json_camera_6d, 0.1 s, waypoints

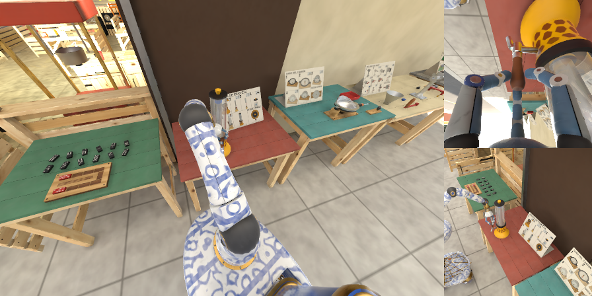R 0 -53 946, 41 48 78, 13 -87 47, 29, tips 0 -22 145, 21 9 146, -21 10 145. Base. Camera 873, 0 -67 -74
{"arm": {"position": [0.000, -0.053, 0.946], "rotation": [-0.903, 0.096, 0.418, 0.125, -0.873, 0.471], "gripper": 0.029, "thumb": [0.000, -0.022, 0.145], "index": [0.021, 0.009, 0.146], "middle": [-0.021, 0.010, 0.145]}, "base": [0.000, 0.000, 0.000]}

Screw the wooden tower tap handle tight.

{"arm": {"position": [0.004, -0.054, 0.947], "rotation": [-0.823, 0.567, -0.002, -0.529, -0.767, 0.364], "gripper": 0.030, "thumb": [0.000, -0.021, 0.145], "index": [0.021, 0.009, 0.146], "middle": [-0.020, 0.010, 0.146]}, "base": [0.000, 0.000, 0.000]}
